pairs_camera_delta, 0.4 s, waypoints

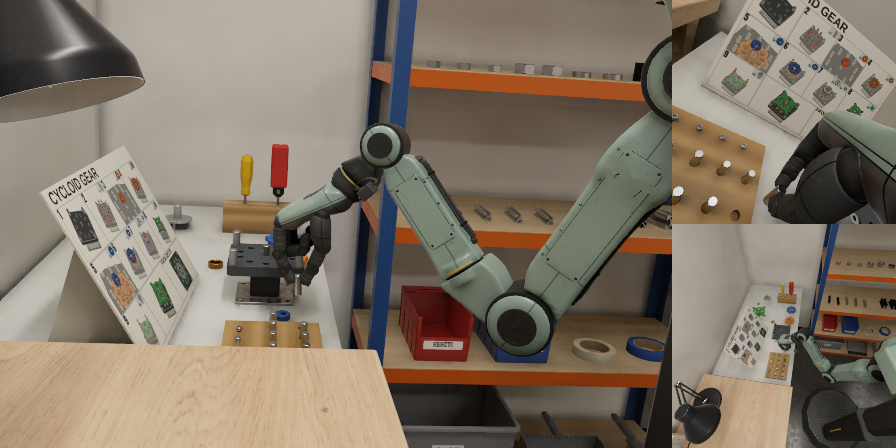R -62 86 1147, -8 96 26, -98 -12 15, 0, tips 19 45 148, 21 70 149, 8 52 80, -13 49 71. Base. Camera 487, 7 -96 -26

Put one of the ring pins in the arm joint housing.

position x=-35 y=-67 z=+54 rotation rx=+0.2 ry=-8.2 rz=-2.6 thumb thumb_x=+1 thumb_y=+12 thumb_z=-4 index index_x=+2 index_y=-11 index_z=-4 middle middle_x=+0 middle_y=+2 middle_z=-3 ring ring_x=+0 ring_y=+3 ring_z=-4 | base forward=+0 left=+0 turn_left=+0.0
